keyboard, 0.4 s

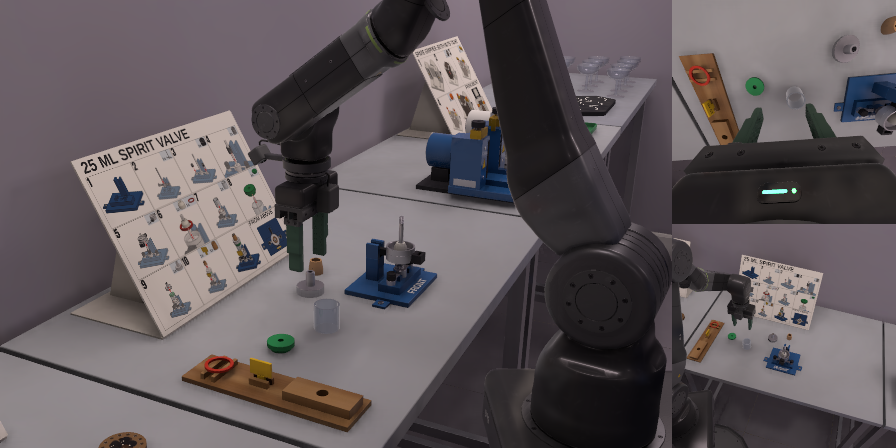R -42 447 1093, 0 100 0, 46 0 89, 61. Base. Camera 578, 0 34 94, 100 0 0

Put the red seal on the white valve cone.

> a60 f24 s65
